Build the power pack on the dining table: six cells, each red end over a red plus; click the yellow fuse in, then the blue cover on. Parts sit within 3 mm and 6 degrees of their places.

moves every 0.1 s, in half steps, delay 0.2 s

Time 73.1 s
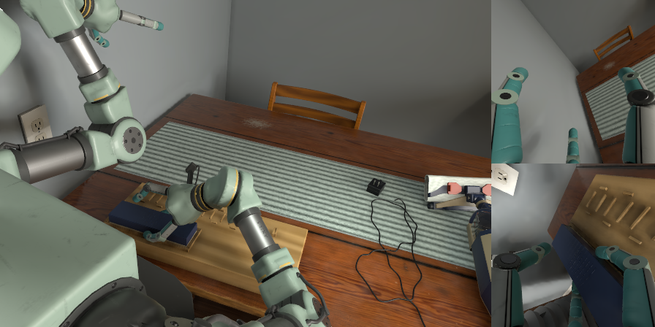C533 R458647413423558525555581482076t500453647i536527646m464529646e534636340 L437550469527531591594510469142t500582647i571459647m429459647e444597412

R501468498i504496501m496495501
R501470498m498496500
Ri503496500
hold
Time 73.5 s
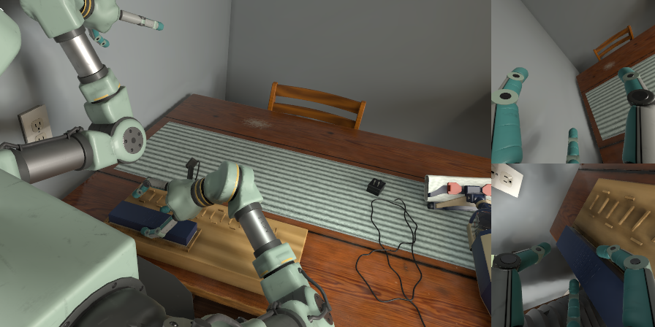C533 R458643413423558525555581482079t500453647i539526647m459525647e535635341 L437550469527531591594510469142t500582647i571459647m429459647e444597412

hold
Rt500504500i497497500m503498500
Rt500512500i490494500m510494500
Rt500512500i490494500m510494500
Rt500512500i489494500m511494500
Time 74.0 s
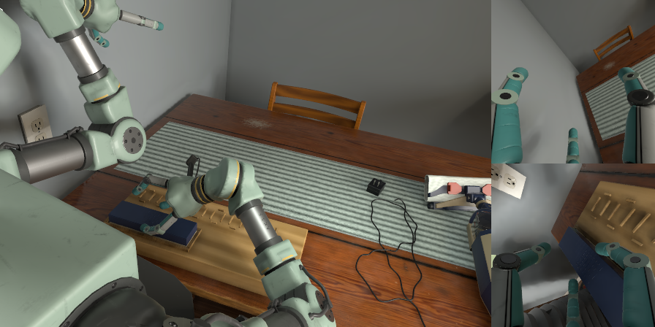C533 R458641413423558525555581482077t500454647i540523647m460524647e535634342 L437550469527531591594510469142t500582647i571459647m429459647e443597412

Rt500504499i496498499m505497499
Rt500514496i483490494m517490494
Rt500502500i498499500m502498500
Rt500511497i487493496m513492496
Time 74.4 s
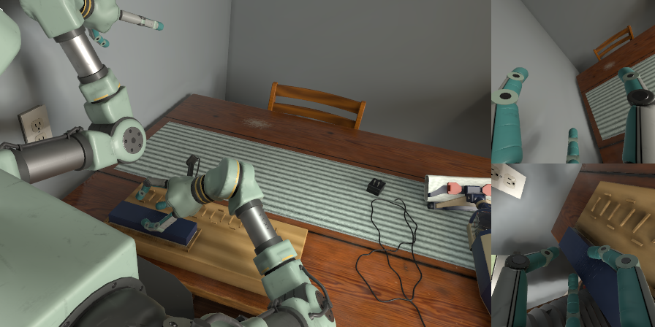C533 R458641413423558525555581482050t500468647i529517647m471517647e535634342 L437550469527531591594510469142t500582647i571459647m429459647e443597412

Rt500497501i504502502m497502502
R501502496t500497501i504502502m497502502
R503508497
R503516497t500498501i503502501
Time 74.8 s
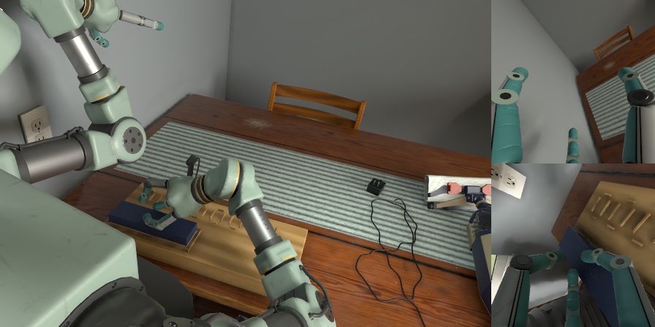C533 R458641413423558525555581482029t500476644i519511644m481511644e535634342 L437550469527531591594510469142t500582647i571459647m429459647e443597412

R503518497
R503520497
R503524497m499502500
R503528497
